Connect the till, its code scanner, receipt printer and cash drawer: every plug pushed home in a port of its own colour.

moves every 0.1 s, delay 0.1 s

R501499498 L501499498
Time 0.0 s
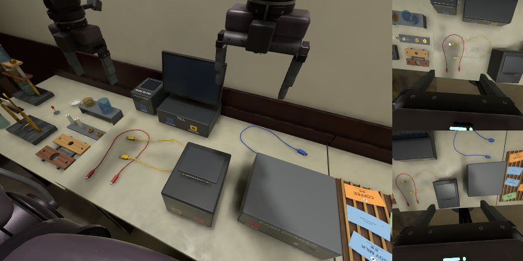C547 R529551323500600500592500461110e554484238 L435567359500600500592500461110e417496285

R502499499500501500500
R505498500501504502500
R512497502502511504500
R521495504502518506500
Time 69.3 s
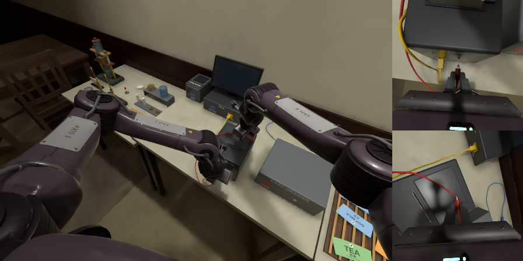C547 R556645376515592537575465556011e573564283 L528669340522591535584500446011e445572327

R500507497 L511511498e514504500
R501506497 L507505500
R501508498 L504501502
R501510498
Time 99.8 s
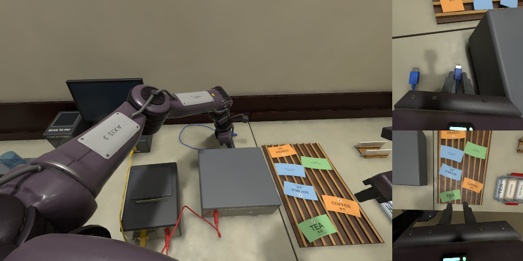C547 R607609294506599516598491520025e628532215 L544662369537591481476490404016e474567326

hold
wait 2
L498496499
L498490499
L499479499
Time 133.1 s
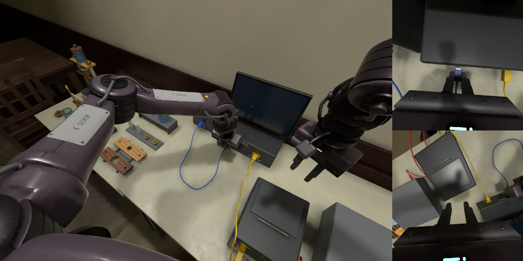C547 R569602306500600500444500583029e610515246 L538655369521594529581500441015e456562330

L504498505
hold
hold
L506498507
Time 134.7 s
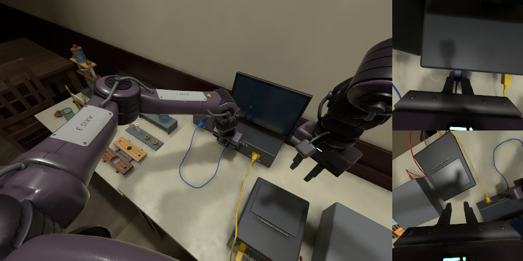C547 R569602307500600500444500583029e611515246 L539655371520594528581500441015e459563330

L501499499
L499499497
hold
hold
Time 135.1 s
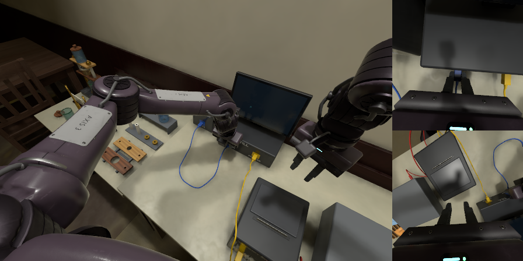C547 R569602306500600500444500583029e610515245 L539655370521593529581500441015e457563329

hold
L500499498
L500499499500500500513
hold
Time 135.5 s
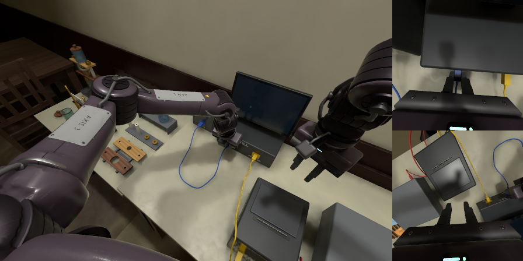C547 R569602306500600500444500583029e610515245 L539655370521593529581500441015e457563329

hold
hold
hold
hold
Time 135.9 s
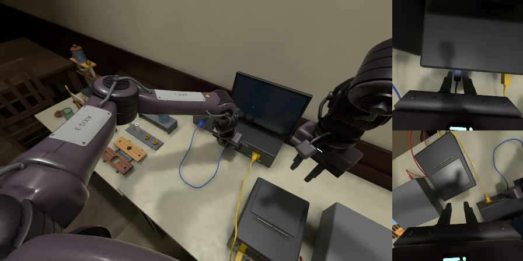C547 R569602306500600500444500583029e610515245 L539655370521593529581500441024e457563329

hold
L499496498
L497491496e501492501
L495482494e495489501
L494475492e492490501
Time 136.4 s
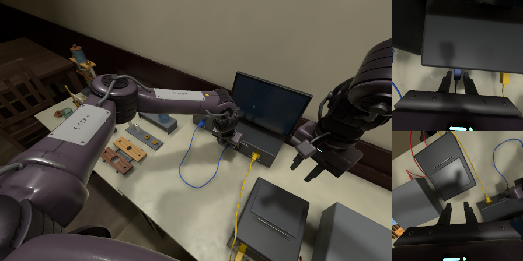C547 R569602306500600500444500583029e610515245 L538653370521593529581500441028e457561329

L492469490e490485501
L490465488
L486463489
L480466490500500500504
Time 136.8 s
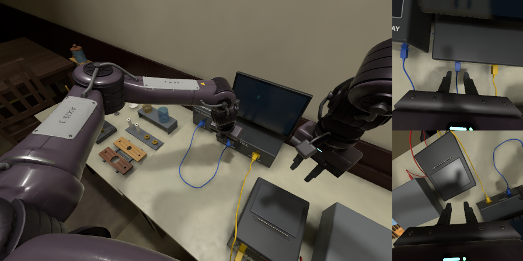C547 R569602306500600500444500583029e610515245 L535640366521593529581500441028e450555330

L471471494
L462478497499500500507
L458481499
L457482500500500500507e462491488
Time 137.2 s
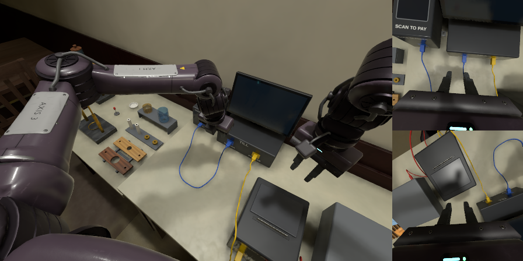C547 R569602306500600500444500583029e610515246 L523627363522593529581499441031e436550328

L456482499
L457482499
L460483499
L463485499
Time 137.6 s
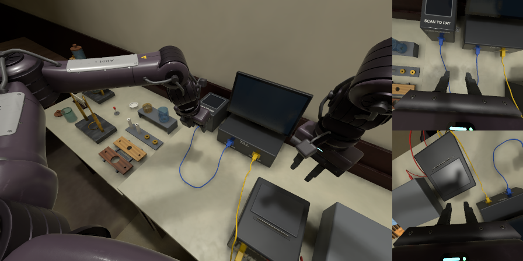C547 R569602306500600500444500583029e611515245 L506620363522593529581499441038e419546321

L472488499
L483492499
L493496499
hold
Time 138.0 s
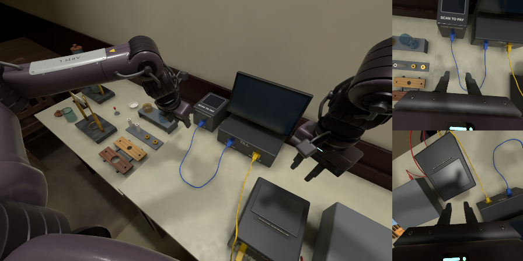C547 R569602306500600500444500583029e611515246 L491614363522593529581499441038e409547315

hold
hold
hold
hold
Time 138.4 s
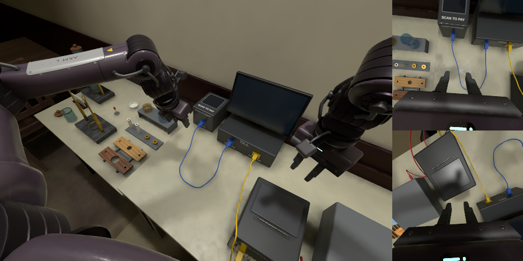C547 R569602306500600500444500583029e610515246 L491614363522593529581499441038e408547314

hold
hold
hold
hold
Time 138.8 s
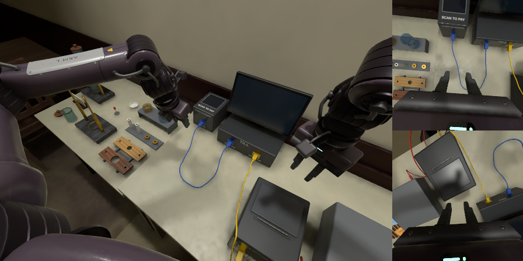C547 R569602306500600500444500583029e611515246 L491614363522593529581499441038e408547315

hold
hold
hold
hold
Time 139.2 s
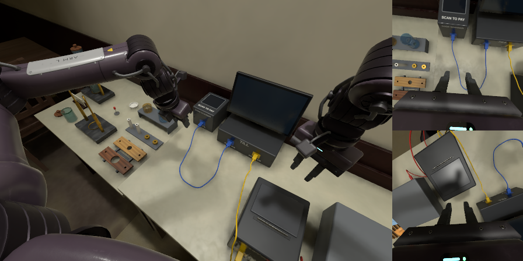C547 R569602306500600500444500583029e611515246 L491614363522593529581499441038e408547315

done
